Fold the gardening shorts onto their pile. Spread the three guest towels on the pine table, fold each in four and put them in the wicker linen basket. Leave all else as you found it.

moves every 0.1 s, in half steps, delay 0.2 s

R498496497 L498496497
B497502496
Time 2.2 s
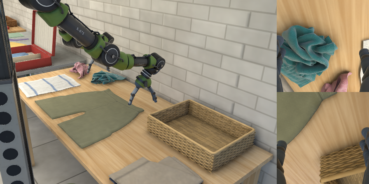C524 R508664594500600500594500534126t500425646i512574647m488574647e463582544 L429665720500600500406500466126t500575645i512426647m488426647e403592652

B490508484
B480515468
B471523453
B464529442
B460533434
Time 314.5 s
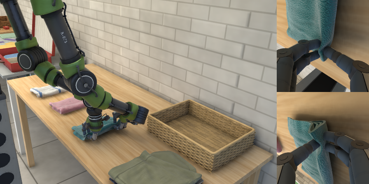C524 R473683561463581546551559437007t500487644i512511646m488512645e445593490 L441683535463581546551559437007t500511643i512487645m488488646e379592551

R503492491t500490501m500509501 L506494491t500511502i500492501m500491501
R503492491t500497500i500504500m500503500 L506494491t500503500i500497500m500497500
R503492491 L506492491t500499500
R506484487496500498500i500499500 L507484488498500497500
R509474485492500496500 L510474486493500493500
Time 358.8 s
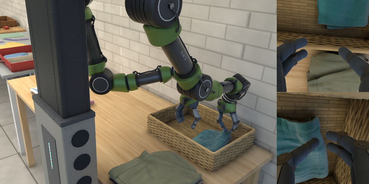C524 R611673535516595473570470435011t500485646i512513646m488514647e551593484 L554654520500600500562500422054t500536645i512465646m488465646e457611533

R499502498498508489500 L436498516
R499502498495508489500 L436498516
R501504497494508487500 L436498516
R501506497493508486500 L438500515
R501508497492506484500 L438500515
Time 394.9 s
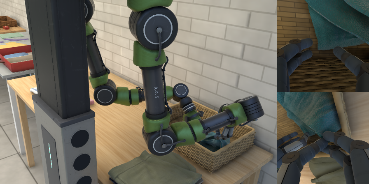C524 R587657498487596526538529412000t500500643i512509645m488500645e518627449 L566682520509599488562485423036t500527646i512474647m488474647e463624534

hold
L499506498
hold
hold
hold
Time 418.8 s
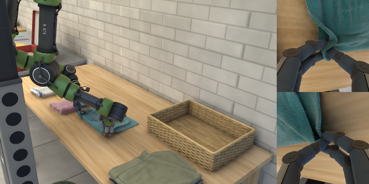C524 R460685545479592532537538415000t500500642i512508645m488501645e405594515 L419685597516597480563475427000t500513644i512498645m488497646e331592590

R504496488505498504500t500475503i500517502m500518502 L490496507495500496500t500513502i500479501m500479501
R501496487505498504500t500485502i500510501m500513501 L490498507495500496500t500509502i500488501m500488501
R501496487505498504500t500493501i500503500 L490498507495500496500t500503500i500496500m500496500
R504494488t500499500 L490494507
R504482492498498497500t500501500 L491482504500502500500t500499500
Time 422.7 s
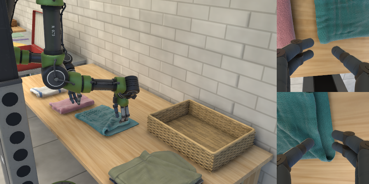C524 R479674563493599509559511420030t500476646i512523647m488523646e419596512 L414670600511598486562482423030t500524645i512476646m488477646e323589586

R524522544498496497500
R519520536
R515516526499496498500
R508508516
hold
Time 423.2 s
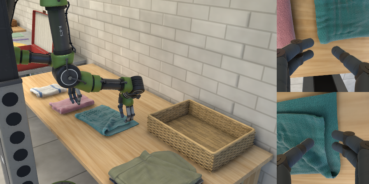C524 R485680573494600507561509421030t500476646i512523647m488523646e428596517 L414670600511598486562482423030t500524645i512476646m488477646e323589586

hold
hold
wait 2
R501504497509500506500
R503510498519500514500
R505514497528500520500
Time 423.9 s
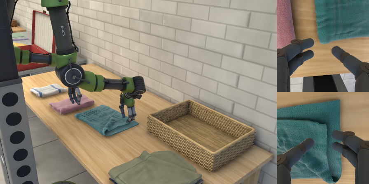C524 R486681574494600506562508422030t500476646i512523647m488523646e429596517 L414670600511598486562482423030t500524645i512476646m488477646e323589586

R506514498529500522500
R506514498525500520500
R503512501521500517500
R500512500520500516500 L497498499
R498510501519502514500
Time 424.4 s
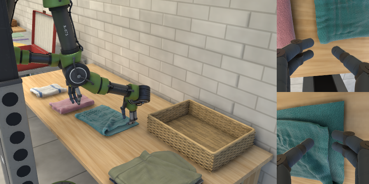C524 R487684575481595524560531426030t500476646i512523647m488523646e438595520 L414670600511598486562482423030t500524645i512476646m488477646e323589586

R497506502
R492502505
R491498508
R489496509
R493496507
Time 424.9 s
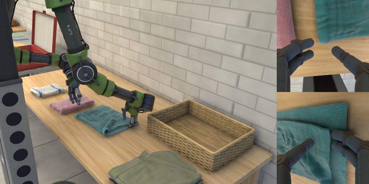C524 R486686575474591533556542429030t500476646i512523647m488523646e443594521 L414670600511598486562482423030t500524645i512476646m488477646e323589586

hold
hold
hold
R497498499t500504500i500496500m500496500
R496498501t500505500i500495500
R497500502t500505500i500495500m500495500
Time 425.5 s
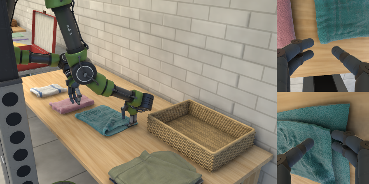C524 R485686577474591533556542429030t500476646i512523647m488523646e442594521 L414670600511598486562482423030t500524645i512476646m488477646e323589586

R497500502501498502500t500505500i500495500m500495500
R497500502t500505500i500495500m500495500
R497498502t500505500i500495500m500495500
R494500502t500505500i500495500m500495500
R495500503t500505500i500495500m500495500
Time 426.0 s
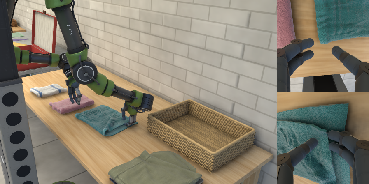C524 R485687577473590533557543429015t500484646i512516647m488516646e443594522 L414670600511598486562482423030t500524645i512476646m488477646e323589586

Rt500505500i500495500m500495500
R497498502t500505500i500495500m500495500
Rt500505500i500494500m500495500
Rt500505500i500494500m500495500
R497498499t500505500i500494500m500495500
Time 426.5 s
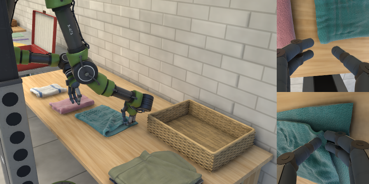C524 R484687578473590533557543429001t500491646i512509647m488509647e443594522 L414670600511598486562482423030t500524645i512476646m488477646e323589586

Rt500506500i500494500m500495500
Ri500495500m500494500
Rt500507497i500494497m500495498
Rt500518490i500485492m500486493
Rt500527483i500477487m500479488
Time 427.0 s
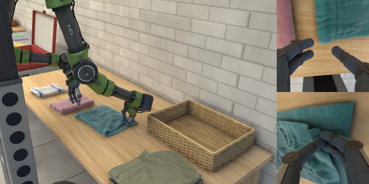C524 R484687578473590533557543429000t500495647i512504648m488504648e443594522 L414670600511598486562482423030t500524645i512476646m488477646e323589586

Rt500527482i500477487m500478487
hold
Rt500523484
Rt500522485
R497496499m500481489
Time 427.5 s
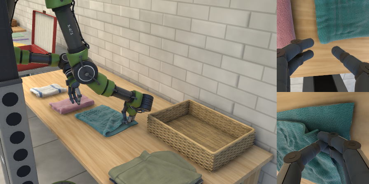C524 R484687578473590533557543429000t500501643i512499646m488501645e443594522 L414670600511598486562482423030t500524645i512476646m488477646e323589586

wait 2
R497488499495500496500i500481489m500481490
R499482498492500491500t500510492i500492494m500492494
R497476499488500489500t500488500i500513500m500512500
R499474498487500487500t500475502i500525501m500521501
R499474498485500488500i500521501
R497474499485500488500t500478503i500520502m500520502
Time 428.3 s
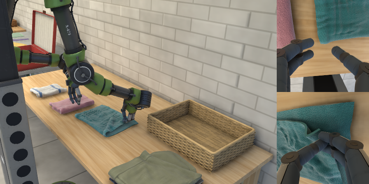C524 R484685578477593529558536428000t500498642i512503645m488504645e439595521 L414670600511598486562482423030t500524645i512476646m488477646e323589586

R497480502485500488500
R497486502485500488500i500507500m500507500
R495490503485500488500
R495492503485500488500
R492492503485500488500
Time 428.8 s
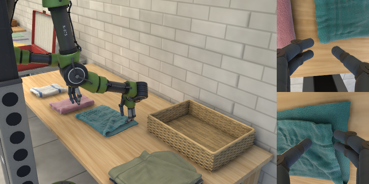C524 R484681578486598517561522424039t500472646i512527647m488527647e432596519 L414670600511598486562482423030t500524645i512476646m488477646e323589586

R495492503487500487500
hold
hold
R497496499499500498500
hold
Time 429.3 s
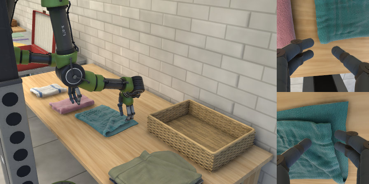C524 R484680578493599509562511423039t500471646i512528646m488528647e429596518 L414670600511598486562482423030t500524645i512476646m488477646e323589586

hold
R499498498
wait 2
R499502498499500498500
R498508501496500498500
R498516501495500496500
R499520503495500496500
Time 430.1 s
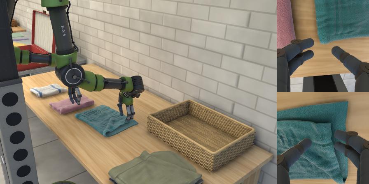C524 R484681578494599508562510423039t500471646i512528646m488528647e429596518 L414670600511598486562482423030t500524645i512476646m488477646e323589586

R498522501495500496500
R499522503494502494500
R498520501494502494500
R498516501495500496500
hold
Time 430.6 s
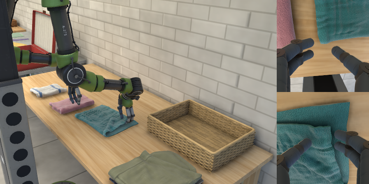C524 R484686579497600504562505422039t500471646i512528646m488528647e431596519 L414670600511598486562482423030t500524645i512476646m488477646e323589586

R500502500
hold
hold
hold
R497498499t500506500i500495500m500495500
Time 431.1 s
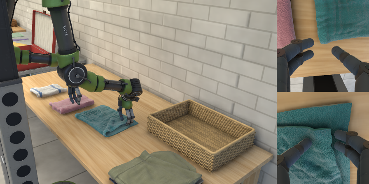C524 R484688579498600502563503422039t500471646i512528646m488528647e431596520 L414670600511598486562482423030t500524645i512476646m488477646e323589586

R496498501
R495498503t500506500m500495500
R495498503t500506500i500495500m500495500
R495498503t500506500i500495500m500495500
Rt500506500m500495500
R495498503t500506500i500495500m500495500
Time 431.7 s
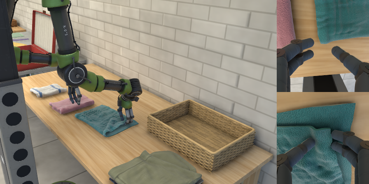C524 R483688580498600502563503422026t500479646i512522646m488522647e431596520 L414670600511598486562482423030t500524645i512476646m488477646e323589586

Rt500506500i500495500m500495500
R495498503t500506499i500495500m500495500
R495498503t500506499i500495500m500495500
R495498503t500506500i500495500m500494500
Rt500505500i500495500m500494500
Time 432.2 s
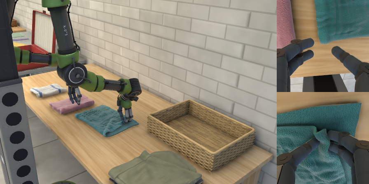C524 R482688581498600502563503422010t500487646i512515647m488514647e431596520 L414670600511598486562482423030t500524645i512476646m488477646e323589586

R498498501502502499500t500506500i500495500m500494500
Rt500502499i500494499m500493499
Ri500493499m500492499
R499498498500500500500i500493499m500492499
Ri500493499m500492499
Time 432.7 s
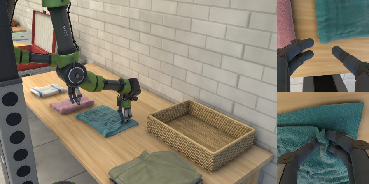C524 R482688581498600503562503422004t500489646i512511647m488509648e431596519 L414670600511598486562482423030t500524645i512476646m488477646e323589586

Ri500493499m500496498
Rt500502499i500493499m500497498
Ri500493499
Rt500511495i500491495m500488495
Rt500521489i500484491m500481491
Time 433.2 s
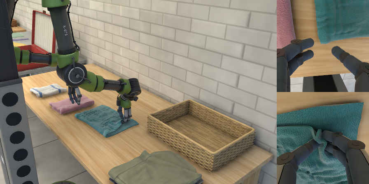C524 R482688581498600503562503422002t500488646i512506648m488507648e431596519 L414670600511598486562482423030t500524645i512476646m488477646e323589586

Rt500528483i500478487m500475487
Ri500479488
Rt500527485
R500496500
R500492500t500526485
R500488500
R499484498501500502500
